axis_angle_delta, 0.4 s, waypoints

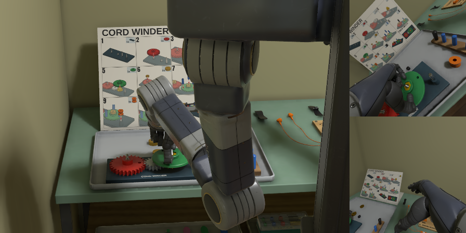R 567 -12 1089, 16 68 -72, 92 15 35, 96, tips 15 -12 123, 21 106 124, 4 106 125, -13 107 122, -28 104 102. L 470 353 842, 1 0 -100, -100 -3 -1, 27, tips 16 -17 107, 16 -76 108, 6 -44 74, -10 -41 66, -21 -38 58. Base. Camera -781 150 1499, 91 14 -40, 15 -99 -1

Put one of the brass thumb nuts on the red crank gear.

right position: 0.0 0.0 0.0; rotation: 0.40 -0.91 -0.03 0.1
left position: 0.0 0.1 0.8; thumb: 0.0 0.0 0.0; index: 0.0 0.0 0.1; middle: 0.0 0.0 0.0; ring: 0.0 0.0 0.1; little: 0.0 -0.1 0.2
base: -0.1 -0.1 0.0
